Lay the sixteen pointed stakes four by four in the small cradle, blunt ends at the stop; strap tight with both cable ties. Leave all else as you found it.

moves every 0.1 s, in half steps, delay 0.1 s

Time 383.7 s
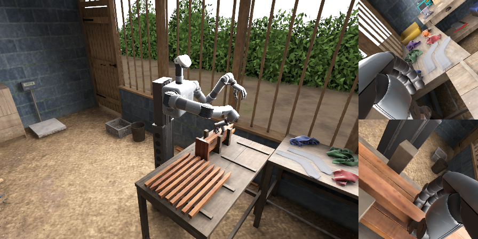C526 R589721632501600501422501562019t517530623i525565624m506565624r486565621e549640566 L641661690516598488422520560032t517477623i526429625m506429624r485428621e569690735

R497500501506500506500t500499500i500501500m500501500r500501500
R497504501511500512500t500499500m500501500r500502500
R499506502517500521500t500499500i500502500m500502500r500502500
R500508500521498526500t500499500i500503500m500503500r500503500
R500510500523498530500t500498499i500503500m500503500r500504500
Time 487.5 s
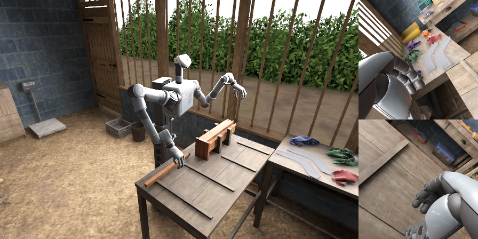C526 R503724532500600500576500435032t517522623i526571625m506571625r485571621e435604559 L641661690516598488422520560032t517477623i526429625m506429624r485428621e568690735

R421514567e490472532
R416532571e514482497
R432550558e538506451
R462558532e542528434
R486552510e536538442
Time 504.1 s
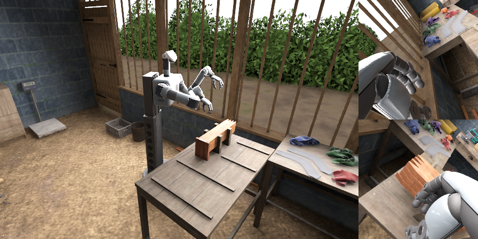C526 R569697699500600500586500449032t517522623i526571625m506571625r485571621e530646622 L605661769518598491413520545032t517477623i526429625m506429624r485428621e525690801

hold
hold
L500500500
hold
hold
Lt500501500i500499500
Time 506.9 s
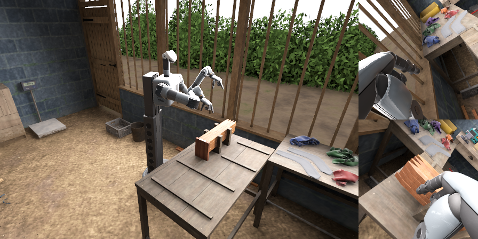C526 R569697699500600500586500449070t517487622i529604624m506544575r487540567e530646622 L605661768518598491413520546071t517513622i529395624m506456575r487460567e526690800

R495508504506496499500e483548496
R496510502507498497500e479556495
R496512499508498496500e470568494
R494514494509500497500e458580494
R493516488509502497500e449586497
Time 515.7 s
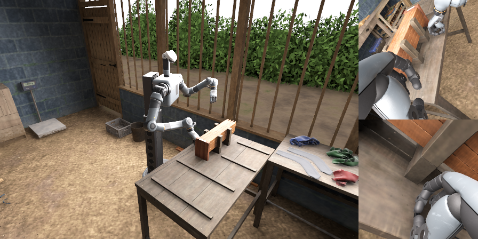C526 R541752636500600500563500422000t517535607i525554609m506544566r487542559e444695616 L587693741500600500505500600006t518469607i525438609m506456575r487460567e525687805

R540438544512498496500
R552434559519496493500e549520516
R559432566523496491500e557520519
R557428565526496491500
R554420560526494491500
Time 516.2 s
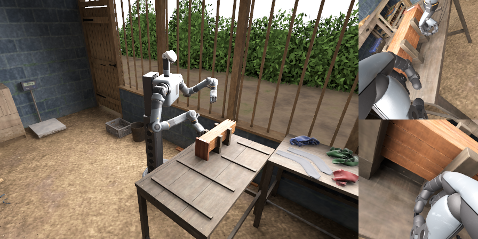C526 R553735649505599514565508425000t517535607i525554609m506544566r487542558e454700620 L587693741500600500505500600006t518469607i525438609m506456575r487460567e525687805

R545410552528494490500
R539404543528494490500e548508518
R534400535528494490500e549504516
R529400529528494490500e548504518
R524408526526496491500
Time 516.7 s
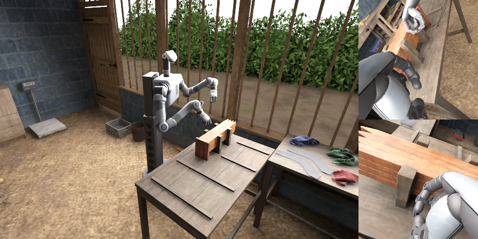C526 R565711663512591539571520432000t517535607i525554609m506544566r487542558e468703626 L587693741500600500505500600006t518469607i525438609m506456575r487460567e525687805

R520422521520496492500
R514442514516496494500
R509464508511498495500
R504482505
hold
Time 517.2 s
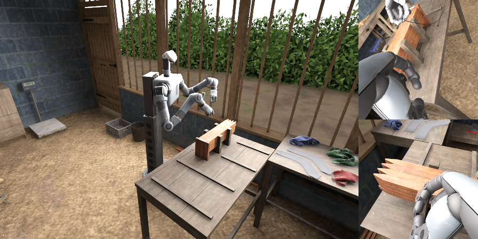C526 R570692669516582555574526439000t517535607i525554609m506544566r487542558e478703631 L587693741500600500505500600006t518469607i525438609m506456575r487460567e525687805

hold
hold
hold
R503472502509498497500
R507440507520496492500
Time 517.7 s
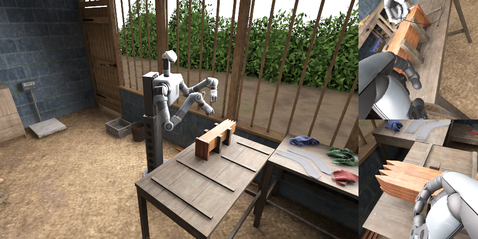C526 R570690669516581556575527439000t517535607i525554609m506544566r487542558e478703631 L587693741500600500505500600006t518469607i525438609m506456575r487460567e525687805

R511414512529494486500
R513398513534492482500e538494518
R512390511535492480500e538486497
R512390511536492478500e537480481
R512398511535490480500e533482483
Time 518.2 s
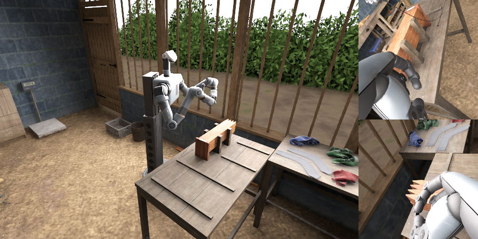C526 R573664673523559578583530453000t517535607i525554609m506544566r487542558e487702635 L587693741500600500505500600006t518469607i525438609m506456575r487460567e525687805

R511408512529492481500e533486498
R513420516527494482500e527486492
R515428517524496482500e523486491
R517436514520498485500e524490504
R520442513517498485500e524492514
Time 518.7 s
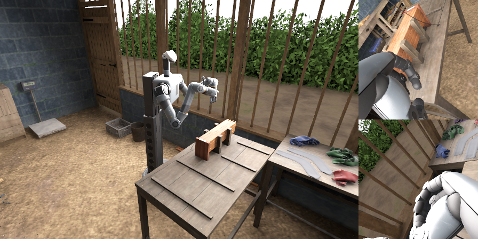C526 R577640678525533591590526466000t517535607i525554609m506544566r487542558e496697631 L587693741500600500505500600006t518469607i525438609m506456575r487460567e525687805

R519452515516500487500e519490501
R515458517515500488500e512490486
R510462514512500489500e512490493
R509462508511500491500
R508464506511502491500
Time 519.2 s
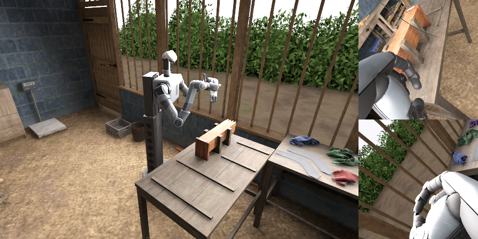C526 R582627682527517595593520469000t517535607i525554609m506544566r487542558e501694631 L587693741500600500505500600006t518469607i525438609m506456575r487460567e525687805

R508466503511502491500e507494497
R504468501511500491500e503492485
R501472498510500492500e503492485
R502470497510500492500
R507466500508500491500
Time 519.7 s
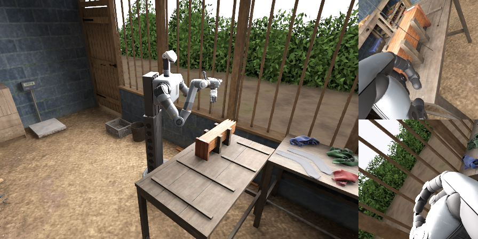C526 R583618682529506596594515470000t517535607i525554609m506544566r487542558e504692630 L587693741500600500505500600006t518469607i525438609m506456575r487460567e525687805

R515456510507500493500
R523442516505500496500
R529418517
R538394516
R543380505
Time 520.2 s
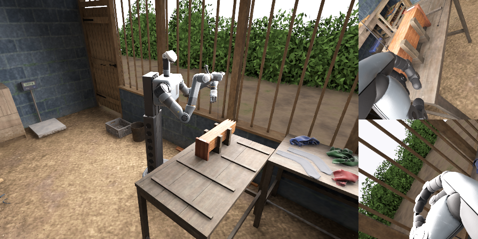C526 R589600685529500596595513472000t517535607i525554609m506544566r487542558e515684632 L587693741500600500505500600006t518469607i525438609m506456575r487460567e525687805

R546376490
R551390471
R556408453
R563434434
R572456421
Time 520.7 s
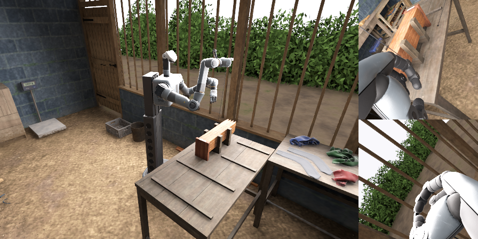C526 R603572679528501596595513472000t517535607i525554609m506544566r487542558e532656631 L587693741500600500505500600006t518469607i525438609m506456575r487460567e525687805

R582472410
R587482407
R584494414
R578506427500504500500
R570514443
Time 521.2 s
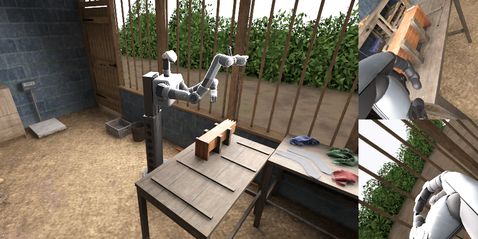C526 R625566656528500596595513473000t517535607i525554609m506544566r487542558e534638627 L587693741500600500505500600006t518469607i525438609m506456575r487460567e525687805

R562520455
R549528466
R539540471
R523566472
R510592475
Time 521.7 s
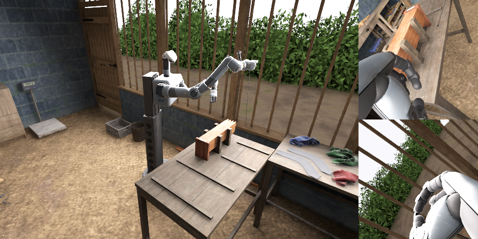C526 R639573646528500596595512472000t517535607i525554609m506544566r487542558e535629628 L587693741500600500505500600006t518469607i525438609m506456575r487460567e525687805

R501610477
R495612482
R493600488
R493580496
R492552504
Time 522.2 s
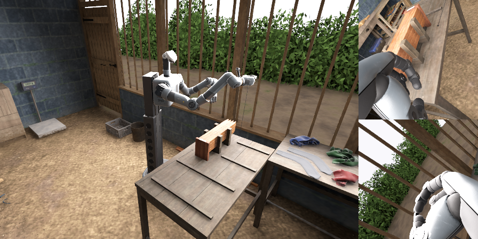C526 R639601641529500596595513471000t517535607i525554609m506544566r487542558e531650626 L587693741500600500505500600006t518469607i525438609m506456575r487460567e525687805

R490530508
R494512506
hold
hold
R500500500
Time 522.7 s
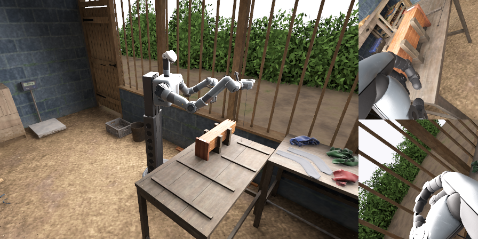C526 R637607642529500596595513471000t517535607i525554609m506544566r487542558e529658626 L587693741500600500505500600006t518469607i525438609m506456575r487460567e525687805

hold
R491500506
R480498515
R469498528
R459498535
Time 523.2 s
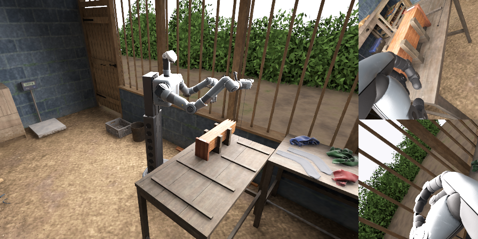C526 R635607644529500596595513471000t517535607i525554609m506544566r487542558e528660626 L587693741500600500505500600006t518469607i525438609m506456575r487460567e525687805

R449498543
R445498550
R447498546
R454498539
R464500531
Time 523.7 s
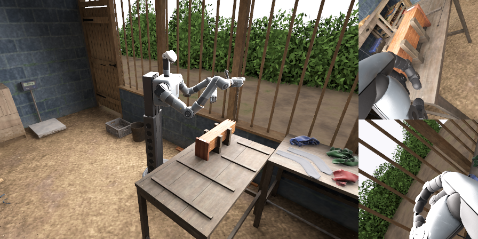C526 R621606656530500595595513470000t517535607i525554609m506544566r487542558e523671628 L587693741500600500505500600006t518469607i525438609m506456575r487460567e525687805

R473500523
R479500505
R480504487
R481506478
R481506478
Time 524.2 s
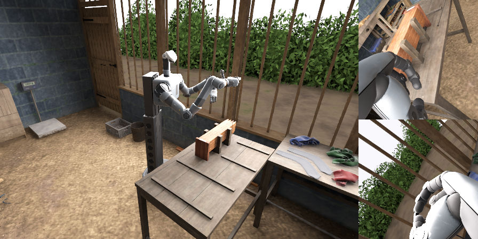C526 R614607658530500595595513471000t517535607i525554609m506544566r487542558e520676629 L587693741500600500505500600006t518469607i525438609m506456575r487460567e525687805

R495506479500498500500
R509508482
R524512478
R533518472
R540526466500502500500
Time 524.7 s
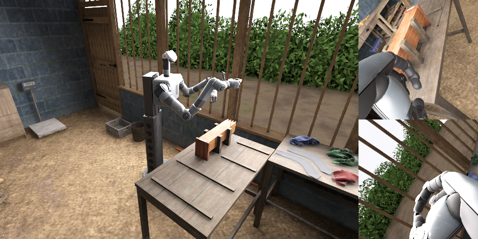C526 R616610652529500596595513471000t517535607i525554609m506544566r487542558e519676627 L587693741500600500505500600006t518469607i525438609m506456575r487460567e525687805

R543536461500504500500
R545544458500506500500
R547550459500508500500
R548552457500510500500
R549552456500512500500
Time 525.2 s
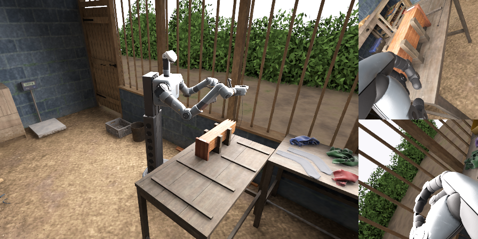C526 R628621641533500594594513467000t517535607i525554609m506544566r487542558e520674626 L587693741500600500505500600006t518469607i525438609m506456575r487460567e525687805

R549552456500514500500
R548552457501514503500
R543558461504512508500
R537564467508508510500
R528574476511506512500
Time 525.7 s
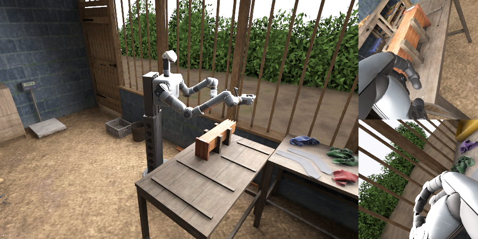C526 R642636629543499590589517458000t517535607i525554609m506544566r487542558e522671626 L587693741500600500505500600006t518469607i525438609m506456575r487460567e525687805

R522580481512504515500
R509582489513504516500 L495506489
R498582499512502515500 L487516472
R489584509509500511500 L476528453
R483580515506498506500 L470538437
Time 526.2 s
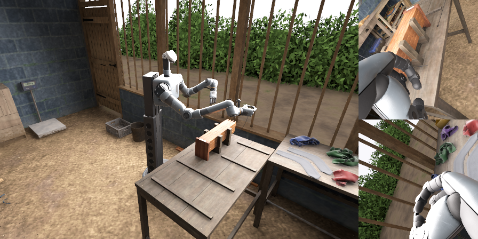C526 R645658627545495589585533459000t517535607i525554609m506544566r487542558e521674628 L586696737500600500505500600006t518469607i525438609m506456575r487460567e524688804

R475578519500494500500 L466544424
R472574524496492492500e466536497 L462546417
R471572526492488487500e467530492 L462548417
R468570527488484482500e476524500 L460550416
R469560528483482479500e487516506 L464554418
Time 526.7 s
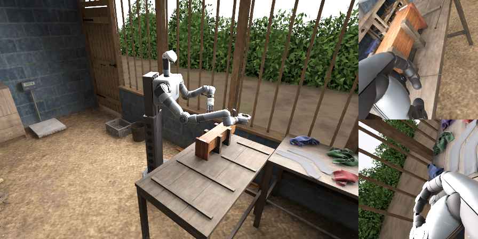C526 R638679633538495592589527464000t517535607i525554609m506544566r487542558e513684629 L576709716499600501505499600006t518469607i525438609m506456575r487460567e523693799

R473548525483482479500e492506504 L466558422
R478536519483484482500 L470566437
R484524513485486483500 L478574454
R489514509489490488500 L488566475
R493510507491492492500 L494550491e478510493
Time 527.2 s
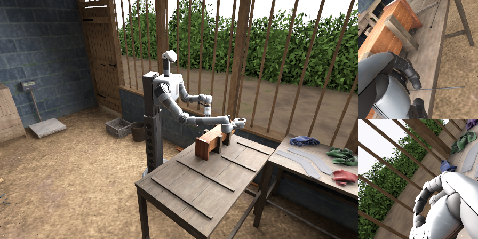C526 R631690638525503597597505475000t517535607i525554609m506544566r487542558e512685630 L568727699499600501505499600006t518469607i525438609m506456575r487460567e520698791

R495506504 L497528501
L499510502
L500502500
hold
hold
L503506488500498500500
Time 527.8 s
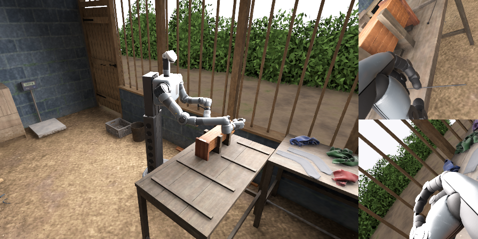C526 R630691639522506597597502477000t517535607i525554609m506544566r487542558e512685630 L568732698500600500505500600006t518469607i525438609m506456575r487460567e517700790

L507514471500494500500
R500500500 L513524451500490500500
L520536434498486499500
L521548432498486499500
L516556441500488500500
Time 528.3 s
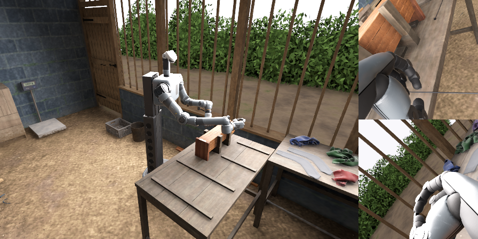C526 R630691639522506597597502477000t517535607i525554609m506544566r487542558e512685630 L571737688500600500498500600006t518469607i525438609m506456575r487460567e520702782

L510554463500492500500
L503546488498496499500
L500528500
hold
hold
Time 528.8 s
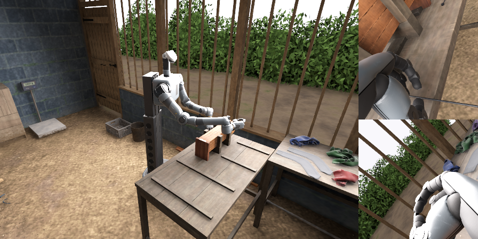C526 R630691639523506597597502477000t517535607i525554609m506544566r487542558e512685630 L573750680499600500492500600006t518469607i525438609m506456575r487460567e520704775

L500500500
hold
L499504502
L499508502
L500512500501500498500
L498512499
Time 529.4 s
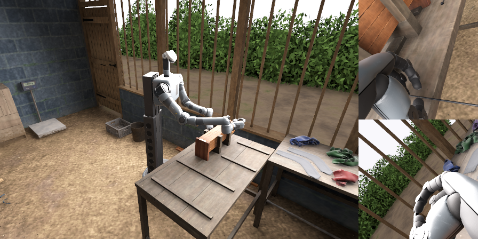C526 R630691639522506597597502477000t517535607i525554609m506544566r487542558e512685630 L573751680500600500492500600006t518469607i525438609m506456575r487460567e520704775

L498510499
L500508500
L500508500
L500508500
L500508500
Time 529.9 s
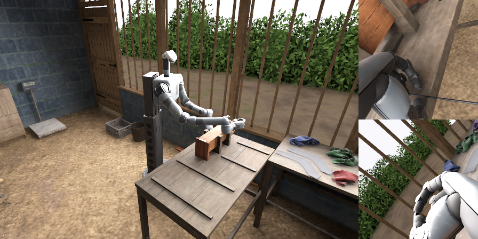C526 R630691639522506597597502477000t517535607i525554609m506544566r487542558e512685630 L573754680500600500492500600006t518469607i525438609m506456575r487460567e519704774

L500500500
hold
hold
hold
hold
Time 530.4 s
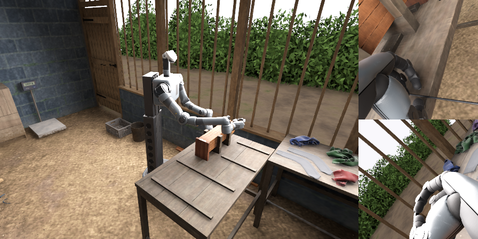C526 R630691639522506597597502477000t517535607i525554609m506544566r487542558e512685630 L573754680500600500492500600006t518469607i525438609m506456575r487460567e520704774

hold
L485496512
L468494522t499501501
L453496531498500499500
L447500536
L456508530498500499500
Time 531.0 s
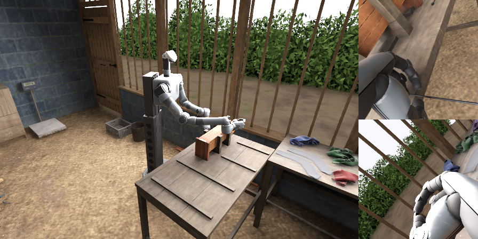C526 R630691639522506597597502477000t517535607i525554609m506544566r487542558e512685630 L566753685501600499492501600007t517470608i525438609m506456575r487460567e514704779

L471514519t500499499
L487510508
L496504502
hold
hold
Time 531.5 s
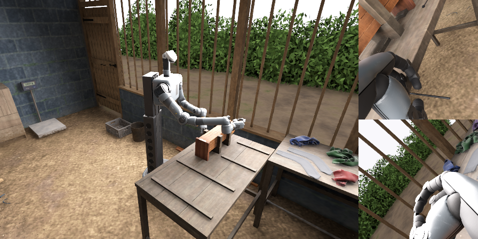C526 R631691639522506597597502477000t517535607i525554609m506544566r487542558e512685630 L560756689501600499492501600006t517470607i525438609m506456575r487460567e508704785

Lt501498500i500502500
Lt500496500i499505500
hold
Lt500497500i500505500
Lt500497500i499505500
Li499505500
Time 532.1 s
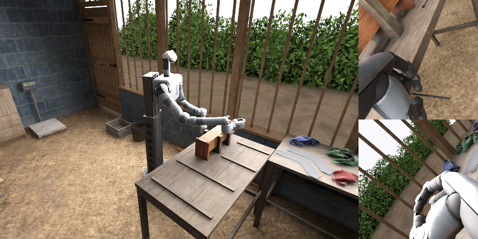C526 R630691639522506597597502477000t517535607i525554609m506544566r487542558e512685630 L560756689501600499492501600000t517466607i525443609m506456575r487460567e508704785

Lt500497500i499505500
Lt500497500i499505499
Lt500496500i499505499
Lt500496500
Lt501495500i500503499
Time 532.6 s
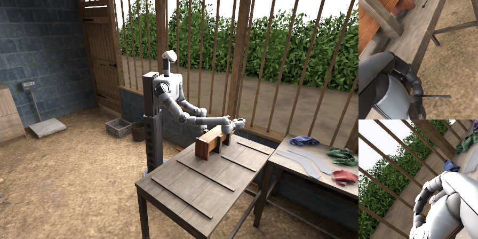C526 R630691639522506597597502477000t517535607i525554609m506544566r487542558e512685630 L560755689501600499492501600000t517462608i524450609m506456575r487460567e508704785

Lt501495500
Lt501494499
Lt501497498i500503498
Lt501494496i500506496m500500498r500500498
Lt501492495i499509494m500500497r500500497
Lm500500497
Lt502491495m500500497r500500497
Rt501504498i500497499 Lm500500497r500500497
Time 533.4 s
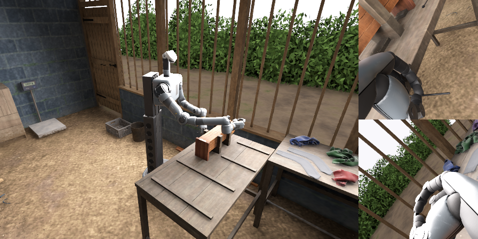C526 R630691639522506597597502477000t517535607i525554609m506544566r487542558e512685630 L560755689501600499492501600000t516460608i524451609m506456572r487460564e508704785

Lm500500497
Lm500500497r500500497
Lm500500497
Lm500500497r500500497
Lm500500497r500499497
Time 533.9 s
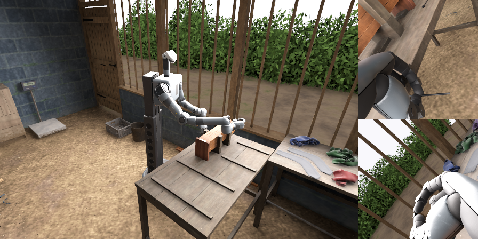C526 R630691639522506597597502477000t517536607i525554609m506544566r487542558e512685630 L560755689501600499492501600000t516460608i524451609m506456568r487460560e508704785

R499500502497498498500 L504488498m500500497
R495502504493496496500 L511474495502502501500m500499498
R494504506490494493500 L522464493502504508500r500499499
R493506507488490489500 L534458489505506518500m500499499
R492506509485488487500 L549458487509510526500r500499499
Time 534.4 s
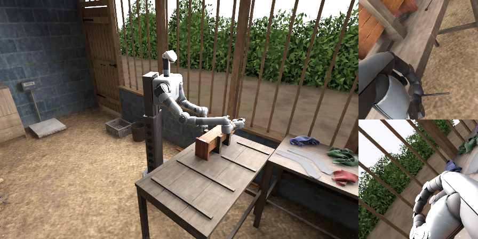C526 R629691640520510597598498480000t517536607i525554609m506544566r487542558e512684629 L562751688499600500493500600000t516460608i524451609m506455564r487458557e512704784

R492510509480488487500 L559460487509514533500
R489512509477486484500 L556464489506508538500
R487510513476482482500 L545468494501500542500
R484508516475482480500i500496498 L530474498497492541500e534488460
R483508518473482482500 L519478501492484540500
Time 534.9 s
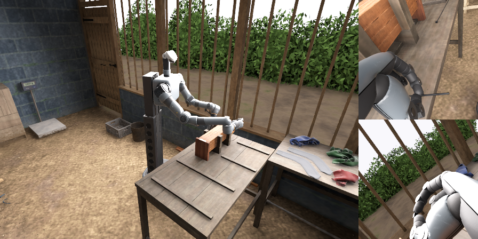C526 R626694642510526596598481495000t517536607i525554609m506544566r487542558e515681628 L575740685468594506501494600000t516460608i524451609m506455563r486457556e533698772

R484506516472482484500 L515482503490480539500
R486504517471482485500 L515484503490480539500
R488502518470482487500 L515486503493482539500
R489498519471482490500 L513486502493482539500
R491496520468482493500 L512486503490480539500
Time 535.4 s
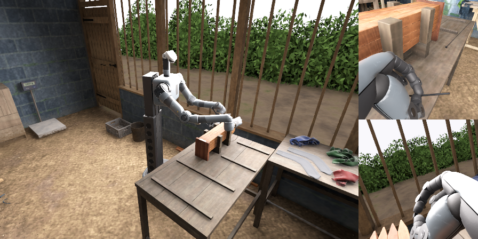C526 R622697647500550587593468518000t517536607i525554609m506544566r487542558e516679627 L578734685435575491486500599000t516460608i524451609m506455563r486457556e537697766

R491496520467484495500 L512486503490480539500
R491494520468484493500 L512486503493480539500
R490496522468482493500 L513488502494476537500
R492498523468484493500 L516492501498472532500
R488496525466484494500 L516496501502468530500
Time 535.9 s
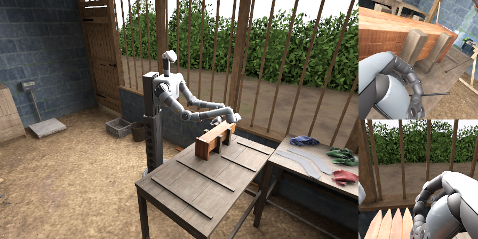C526 R619697652492573567586471542000t517536607i525554609m506544566r487542558e517677626 L581730685416546471466498594000t516460608i524451609m506455563r486457556e537697764

R483496529466484494500 L514496500503466528500
R479498534466486497500 L516494498503466528500
R475500541465490498500 L516494498503466528500
R469500546465492498500 L514498497504466529500
R467500550466492497500 L513496499504466529500
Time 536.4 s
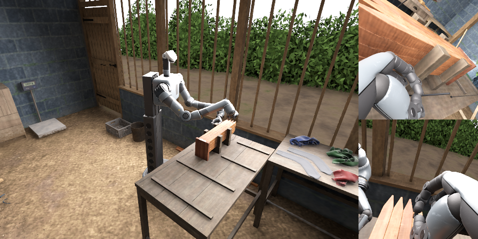C526 R614697660488591539579485560000t517536607i525554609m506544566r487542558e516678626 L586728684420523445441484579000t516460608i524451609m506455563r486457556e529701766

R464502550465492495500 L513494499503466528500
R461504551467494492500 L514496497504464527500e464512522
R458508549472494488500 L514496497504464527500e468508529
R455512545474496485500 L511496498504468527500
R456514540479498481500 L511494498504470527500
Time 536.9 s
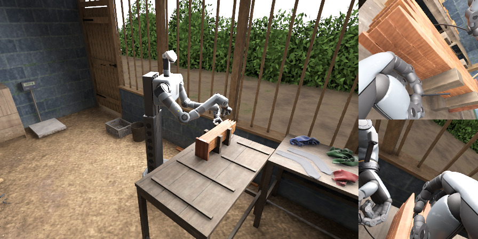C526 R604699672493599508574500567000t517536607i525554609m506544566r487542558e512683626 L590726682438507422426463556000t516459608i524451609m506455563r486457556e520705770

R458516534482500481500 L508494496502474523500
R461518529485500483500 L507496497502478518500
R468514527488500485500 L506498499503484514500
R474512521489500488500 L504498498501488510500
R480512515489500491500 L503498499
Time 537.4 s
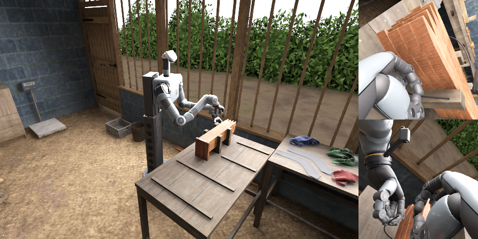C526 R594703681510599491574498567000t517536607i525554609m506544566r487542558e503690626 L594725681456498410424447538000t516459608i524451609m506455563r486457556e512706771

R486510510493498493500
R491504506496498495500t500503499i499495497 L500500500500498500500
hold
hold
hold
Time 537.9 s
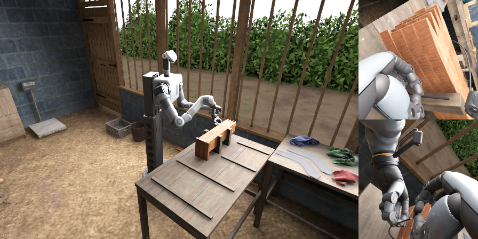C526 R591705683517597485574498568000t517535607i525554609m506544566r487542558e499692625 L594724681460497408424445535000t516459608i524451609m506455563r486457556e511707771

hold
R504504498502500504500
R508508498504502508500
R511512498507502512500
R514514497508500513500
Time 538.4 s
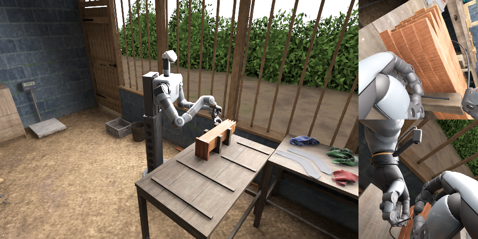C526 R592706683514598487574499567000t517535607i525554609m506544566r487542558e500692626 L594724681460497408424445535000t516459608i524451609m506455563r486457556e511707771

R511510498507500512500
R507508500506500509500
R503506499
R501504498
R501506498
